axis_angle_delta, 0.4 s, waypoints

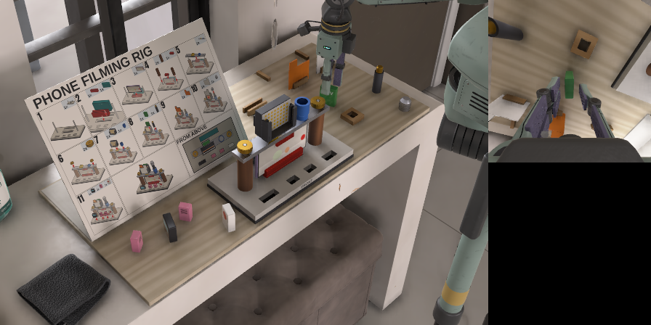R 638 -65 76, 0 0 -100, -40 92 0, 34. Base. Camera -235 953 1039, 56 -48 -68, -65 -76 0

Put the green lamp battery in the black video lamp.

position: -0.1 0.0 0.0; rotation: -0.03 0.00 1.00 0.6; gripper: 1.1
base: 0.0 0.0 0.0
